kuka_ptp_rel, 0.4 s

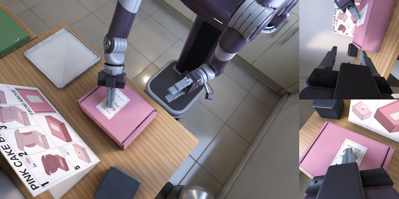R joints -9 53 39 55 -67 -22 45, 643 -21 100, 57 43 -70, 61 -79 0, 0. L joints -4 37 80 77 -10 -98 -91, 466 125 139, 97 -23 -10, -10 0 -99, 70. Torso joints 786. Base. Camera 794 223 782, -36 -20 -91, -68 73 11

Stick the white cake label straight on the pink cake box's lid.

R: PTP_REL {A1 -0.63, A2 -11.65, A3 11.40, A4 3.16, A5 7.50, A6 -1.00, A7 -7.51}
L: PTP_REL {A1 6.22, A2 -3.77, A3 0.76, A4 3.57, A5 -6.29, A6 -0.21, A7 -1.66}
SET_torso({t1 -5.2})
